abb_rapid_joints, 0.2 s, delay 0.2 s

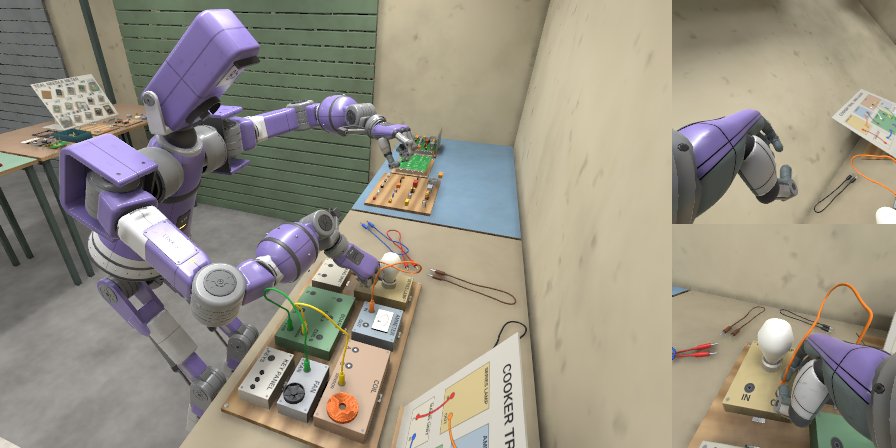R joints 92 18 -81 99 28 -76 100, 548 85 54, 6 37 -93, 98 -18 -1, 0, tips 18 34 107, 19 56 109, 6 44 68, -10 40 60. L joints 120 75 -80 109 97 -22 -3, 591 216 335, 54 -38 -75, -61 44 -66, 13, tips 18 -27 106, 17 -67 108, 7 -43 74, -10 -40 66. Torso joints 400. Base. Camera 744 -697 694, -30 81 -50, 94 35 1
T_ROB_R: MoveAbsJ [92.3,17.6,-80.6,99.4,27.8,-75.6,99.7], vmax, fine, tool0;
T_ROB_R: g_MoveTo 0.2;
T_ROB_R: Set_thumb [17.6,34.4,106.9];
T_ROB_R: Set_index [18.9,55.7,109.1];
T_ROB_R: Set_middle [6.5,43.6,67.7];
T_ROB_R: Set_ring [-9.8,40.4,60.2];
T_ROB_L: MoveAbsJ [120.3,74.5,-80.2,108.7,97.1,-22.4,-3.4], vmax, fine, tool0;
T_ROB_L: g_MoveTo 13.0;
T_ROB_L: Set_thumb [17.6,-27.2,106.4];
T_ROB_L: Set_index [17.1,-67.3,108.1];
T_ROB_L: Set_middle [6.5,-43.1,74.0];
T_ROB_L: Set_ring [-9.8,-39.8,66.1];
Set_torso [399.8];
Set_base [0.0,0.0,0.0];

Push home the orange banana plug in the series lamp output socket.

T_ROB_R: MoveAbsJ [92.3,17.4,-81.7,98.9,27.4,-74.8,100.5], vmax, fine, tool0;
T_ROB_R: g_MoveTo 0.0;
T_ROB_R: Set_thumb [20.3,54.2,93.9];
T_ROB_R: Set_index [22.6,36.5,94.9];
T_ROB_R: Set_middle [6.5,43.6,63.2];
T_ROB_R: Set_ring [-9.8,41.4,57.2];
T_ROB_L: MoveAbsJ [120.1,74.5,-80.3,108.6,97.3,-22.3,-3.7], vmax, fine, tool0;
T_ROB_L: g_MoveTo 13.1;
T_ROB_L: Set_thumb [17.5,-27.2,106.3];
T_ROB_L: Set_index [17.0,-66.9,108.1];
T_ROB_L: Set_middle [6.5,-43.3,73.3];
T_ROB_L: Set_ring [-9.8,-40.2,65.7];
